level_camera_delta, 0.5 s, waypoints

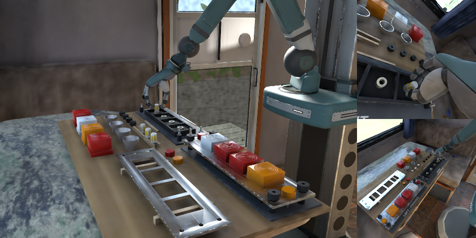R -77 308 1151, 0 100 0, -100 0 2, 23, tips 15 27 124, 24 65 125, 6 66 125. Base. Camera 681, 0 30 95, 100 0 0

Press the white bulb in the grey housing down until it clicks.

R488473501500500500499t500501500i500500500m501500500 B500500500
